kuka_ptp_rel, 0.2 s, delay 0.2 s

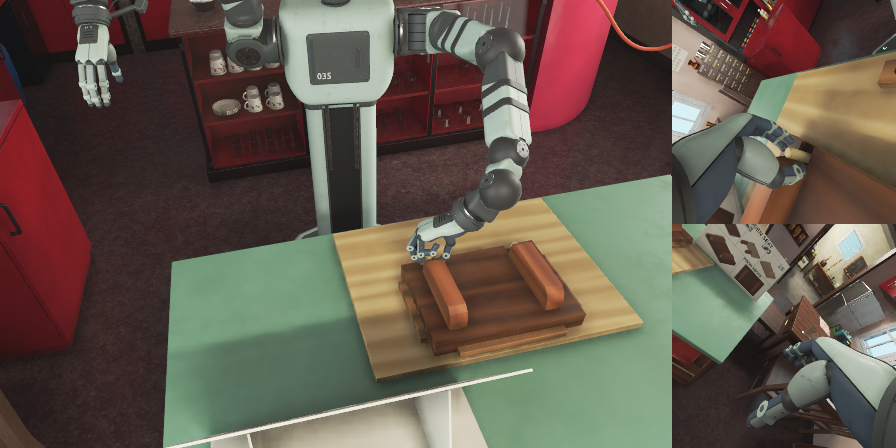R joints 158 -3 -83 105 -76 -28 -14, 371 -442 357, 0 0 -100, 100 0 0, 81, tips 13 -10 103, 18 89 104, 3 90 105, -11 90 102. L joints 107 21 27 57 -13 -62 -100, 589 155 76, 7 -6 -100, 20 98 -5, 28, tips 12 -17 104, 20 -58 105, 6 -58 105, -8 -34 55. Torso joints 668. Base. Camera 1311 -8 798, -76 -2 -65, 2 100 -5

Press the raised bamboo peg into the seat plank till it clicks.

R: PTP_REL {A1 -0.05, A2 0.04, A3 0.06, A4 -0.08, A5 0.03, A6 0.03, A7 0.05}
L: PTP_REL {A1 0.19, A2 4.19, A3 1.44, A4 2.88, A5 -1.92, A6 2.11, A7 -0.08}
L: GRIP(24.2)
